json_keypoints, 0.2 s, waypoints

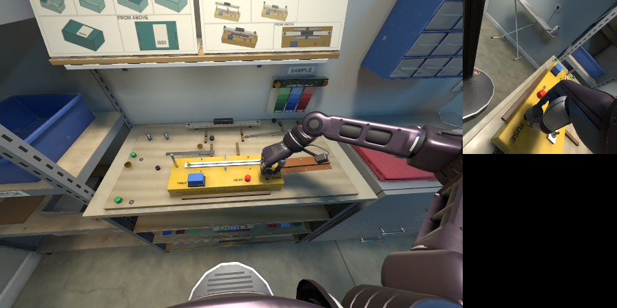R 413 -154 116, 0 0 -100, -8 100 0, 14, tips 15 21 105, 12 58 106, 5 37 59, -8 35 52, -18 34 47. Base. Camera 129 -8 542, 66 -4 -75, -7 -100 0
{"arm": {"points": [413.3, -153.8, 236.4, 414.5, -171.0, 116.5, 411.8, -137.2, 116.4], "thumb": [14.9, 21.3, 105.1], "index": [12.1, 58.2, 106.0], "middle": [5.5, 37.4, 59.1], "ring": [-8.1, 34.6, 52.5], "little": [-18.3, 34.2, 47.4]}, "base": [0.0, 0.0, 0.000]}

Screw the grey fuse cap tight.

{"arm": {"points": [413.0, -154.8, 236.9, 414.3, -169.1, 116.9, 412.2, -140.0, 116.9], "thumb": [-1.8, 25.8, 104.7], "index": [28.6, 53.7, 105.5], "middle": [5.4, 37.4, 59.1], "ring": [-8.1, 34.6, 52.6], "little": [-18.1, 34.2, 47.4]}, "base": [0.6, 0.5, 0.000]}
